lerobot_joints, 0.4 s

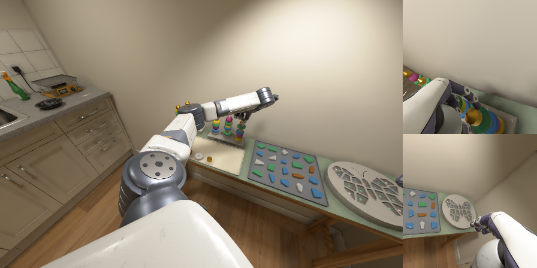R joints 117 15 -78 101 -98 101 -96, 477 31 424, 0 0 -100, 100 0 0, 96, tips 15 -12 123, 21 106 124, 4 106 125, -13 107 122, -28 104 102. L joints 67 56 -58 76 38 -105 97, 591 534 165, 0 0 -100, -2 -100 0, 6, tips -1 -32 124, 31 -60 125, 7 -45 69, -10 -42 62, -22 -40 56. Torso joints 688. Base. Head 63 40. Camera 89 76 609, 35 68 -64, 89 -46 0
{"right_j1.pos": 116.5, "right_j2.pos": 15.2, "right_j3.pos": -77.8, "right_j4.pos": 101.1, "right_j5.pos": -98.2, "right_j6.pos": 101.1, "right_j7.pos": -95.9, "right_grip.pos": 100, "right_thumb_x.pos": 14.9, "right_thumb_y.pos": -12.0, "right_thumb_z.pos": 123.1, "right_index_x.pos": 21.1, "right_index_y.pos": 105.6, "right_index_z.pos": 124.2, "right_middle_x.pos": 3.9, "right_middle_y.pos": 106.3, "right_middle_z.pos": 125.3, "right_ring_x.pos": -12.5, "right_ring_y.pos": 106.7, "right_ring_z.pos": 121.6, "right_little_x.pos": -28.1, "right_little_y.pos": 104.4, "right_little_z.pos": 102.2, "left_j1.pos": 66.9, "left_j2.pos": 55.9, "left_j3.pos": -58.2, "left_j4.pos": 76.2, "left_j5.pos": 37.6, "left_j6.pos": -105.4, "left_j7.pos": 96.7, "left_grip.pos": 6, "left_thumb_x.pos": -1.1, "left_thumb_y.pos": -31.6, "left_thumb_z.pos": 124.2, "left_index_x.pos": 30.6, "left_index_y.pos": -59.9, "left_index_z.pos": 125.4, "left_middle_x.pos": 6.9, "left_middle_y.pos": -45.1, "left_middle_z.pos": 68.9, "left_ring_x.pos": -9.7, "left_ring_y.pos": -42.2, "left_ring_z.pos": 62.0, "left_little_x.pos": -21.7, "left_little_y.pos": -40.2, "left_little_z.pos": 56.5, "t1.pos": 687.5, "forward.pos": 0.0, "left.pos": 0.0, "turn_left.pos": 0.0, "pan.pos": 62.7, "tilt.pos": 39.8}

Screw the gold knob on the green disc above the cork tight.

{"right_j1.pos": 116.5, "right_j2.pos": 15.2, "right_j3.pos": -77.8, "right_j4.pos": 101.1, "right_j5.pos": -98.2, "right_j6.pos": 101.1, "right_j7.pos": -95.9, "right_grip.pos": 100, "right_thumb_x.pos": 14.9, "right_thumb_y.pos": -12.0, "right_thumb_z.pos": 123.1, "right_index_x.pos": 21.1, "right_index_y.pos": 105.6, "right_index_z.pos": 124.3, "right_middle_x.pos": 3.9, "right_middle_y.pos": 106.3, "right_middle_z.pos": 125.3, "right_ring_x.pos": -12.6, "right_ring_y.pos": 106.7, "right_ring_z.pos": 121.6, "right_little_x.pos": -28.1, "right_little_y.pos": 104.3, "right_little_z.pos": 102.2, "left_j1.pos": 66.9, "left_j2.pos": 56.0, "left_j3.pos": -58.2, "left_j4.pos": 76.3, "left_j5.pos": 37.6, "left_j6.pos": -105.4, "left_j7.pos": 96.7, "left_grip.pos": 20, "left_thumb_x.pos": 11.9, "left_thumb_y.pos": -22.1, "left_thumb_z.pos": 124.2, "left_index_x.pos": 18.1, "left_index_y.pos": -69.0, "left_index_z.pos": 125.3, "left_middle_x.pos": 6.8, "left_middle_y.pos": -45.1, "left_middle_z.pos": 68.3, "left_ring_x.pos": -9.8, "left_ring_y.pos": -42.2, "left_ring_z.pos": 62.1, "left_little_x.pos": -21.4, "left_little_y.pos": -40.2, "left_little_z.pos": 56.6, "t1.pos": 687.5, "forward.pos": -0.1, "left.pos": -0.2, "turn_left.pos": 0.0, "pan.pos": 62.6, "tilt.pos": 39.7}
